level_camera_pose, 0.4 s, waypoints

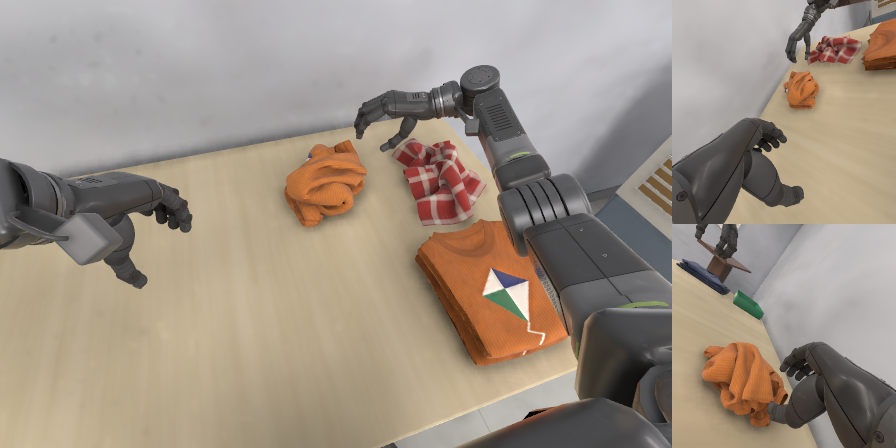R 87 443 581, -53 85 2, -85 -53 4, 49, tips 15 15 124, 21 79 125, 4 79 125, -13 80 122, -27 81 109. L -209 338 225, -1 100 -1, -28 -1 -96, 69, tips 15 -5 124, 21 -89 125, 4 -89 125, -13 -89 121, -27 -88 110. Base. Head -17 49. Camera 558, 1 79 62, 100 -2 0
R522611395447585502415447504049t500500500i500500500m500500500r500500500l500500500 L448584306499600499472499404069t500500500i500500500m500500500r500500500l500500500 B500500500 E500500

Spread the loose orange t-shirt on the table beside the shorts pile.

R515622396446584501416446501048m500499500l500499500 L448584306500600499472499404069i500501500l499497499 E501500
